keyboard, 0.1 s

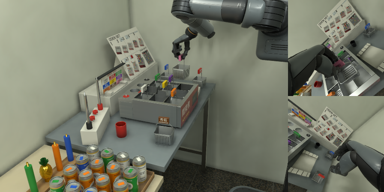R 324 326 1733, 1 100 1, -87 0 50, 27, tips 17 25 124, 25 68 124, 6 69 125, -13 40 66. L 183 423 1471, -2 100 0, 84 2 -55, 8, tips 17 -34 123, 25 -59 124, 6 -59 124, -13 -42 57. Base. Camera 741, -2 40 91, 100 5 0

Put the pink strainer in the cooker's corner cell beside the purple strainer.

L> d4 f16 w5 q2 x8
